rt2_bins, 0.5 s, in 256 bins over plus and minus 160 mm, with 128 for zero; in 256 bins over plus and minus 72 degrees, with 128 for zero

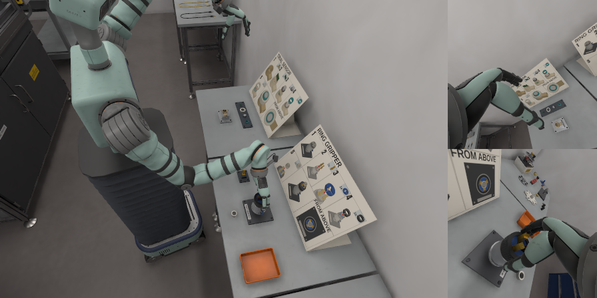R 408 -420 116, 0 0 -100, -22 -98 0, 68, tips 13 -1 105, 18 80 105, 3 80 106. L 475 39 545, 0 0 -100, -100 0 0, 81, tips 13 10 103, 18 -89 104, 3 -90 105. Base. Camera 88 -750 960, 26 57 -78, 92 -39 2

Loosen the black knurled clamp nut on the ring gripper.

0 128 128 125 128 128 128 39 128 128 128 128 128 128 128 128 128 128 128 128 128 128 128 0 128 128 128 128 128 128 128 128 128 128 128 128
